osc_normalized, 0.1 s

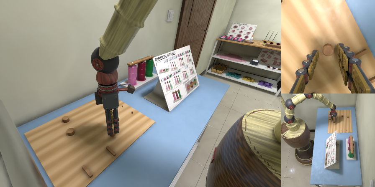R 586 150 840, -1 0 -100, -81 59 1, 43. Base. Camera 288 416 1262, 44 -70 -55, -83 -56 5

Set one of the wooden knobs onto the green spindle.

[0.001, 0.002, -0.037, 0.000, 0.000, 0.000, 0.35, 0.000, 0.000, 0.000]
